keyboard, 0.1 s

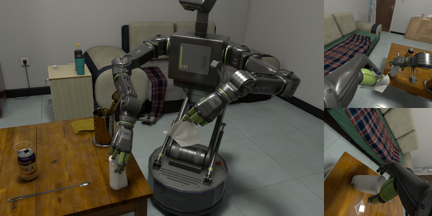R -136 645 862, -35 94 0, 15 6 -99, 80, tips 15 -1 125, 24 94 125, 7 94 126, -10 41 64, -21 40 58. L 109 440 848, -55 76 34, 54 1 84, 0, tips 15 -39 125, 18 -52 126, 6 -45 63, -10 -43 56, -22 -42 51. Camera 1323, 2 43 90, 100 -5 0

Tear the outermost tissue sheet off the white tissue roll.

-
